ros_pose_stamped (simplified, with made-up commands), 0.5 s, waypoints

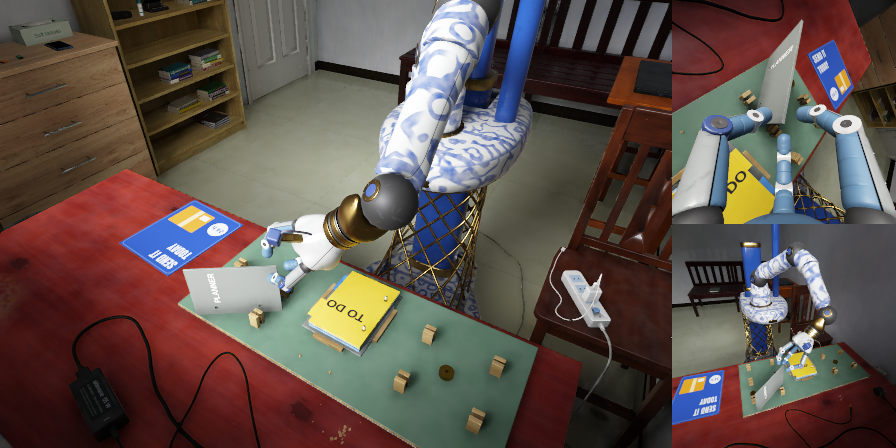R 639 -41 885, 12 -72 -69, -91 -36 22, 33, tips 0 -24 146, 22 12 147, -21 12 147. Base. Camera 1036 323 1377, -67 -42 -61, -52 86 -2
pose: {position: {x: 0.6388, y: -0.0411, z: 0.8846}, orientation: {x: 0.782, y: -0.481, z: 0.259, w: 0.300}}
gripper: {position: 0.0332}
thumb: {thumb_x: 0.0000, thumb_y: -0.0241, thumb_z: 0.1462}
index: {index_x: 0.0218, index_y: 0.0123, index_z: 0.1465}
middle: {middle_x: -0.0213, middle_y: 0.0123, middle_z: 0.1467}
base: {forward: 0.0000, left: 0.0000, turn_left: 0.000}

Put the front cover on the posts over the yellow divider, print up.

pose: {position: {x: 0.6482, y: -0.0552, z: 0.8659}, orientation: {x: 0.785, y: -0.477, z: 0.261, w: 0.297}}
index: {index_x: 0.0222, index_y: 0.0126, index_z: 0.1467}
middle: {middle_x: -0.0217, middle_y: 0.0127, middle_z: 0.1469}
base: {forward: -0.0001, left: 0.0000, turn_left: 0.000}
